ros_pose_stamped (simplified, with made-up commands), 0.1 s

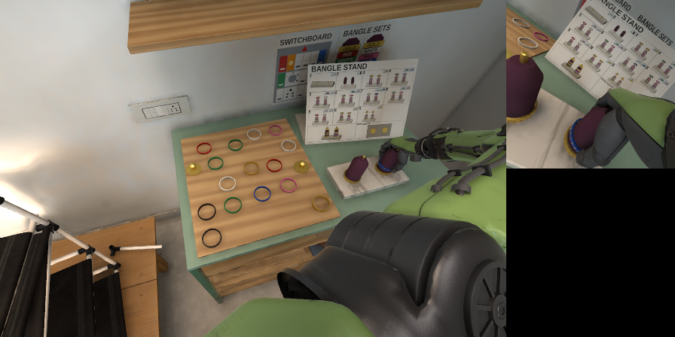R 234 -735 67, 1 0 -100, 91 -42 1, 53, tips 14 10 124, 21 79 125, 4 78 126, -12 73 122. Base. Head -37 53. Camera 109 -45 707, 48 -36 -80, -60 -80 0
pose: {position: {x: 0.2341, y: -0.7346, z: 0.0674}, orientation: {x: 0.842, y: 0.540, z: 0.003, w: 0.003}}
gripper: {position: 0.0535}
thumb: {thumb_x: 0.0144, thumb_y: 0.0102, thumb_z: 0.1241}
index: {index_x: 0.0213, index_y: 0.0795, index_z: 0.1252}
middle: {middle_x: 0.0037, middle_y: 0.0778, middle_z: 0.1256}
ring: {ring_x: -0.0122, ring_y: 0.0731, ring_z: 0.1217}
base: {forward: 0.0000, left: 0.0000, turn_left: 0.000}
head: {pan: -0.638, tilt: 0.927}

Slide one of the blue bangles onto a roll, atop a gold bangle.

pose: {position: {x: 0.2341, y: -0.7349, z: 0.0611}, orientation: {x: 0.860, y: 0.510, z: 0.003, w: 0.003}}
gripper: {position: 0.0388}
thumb: {thumb_x: 0.0144, thumb_y: 0.0161, thumb_z: 0.1241}
index: {index_x: 0.0203, index_y: 0.0765, index_z: 0.1252}
middle: {middle_x: 0.0038, middle_y: 0.0755, middle_z: 0.1250}
ring: {ring_x: -0.0122, ring_y: 0.0738, ring_z: 0.1217}
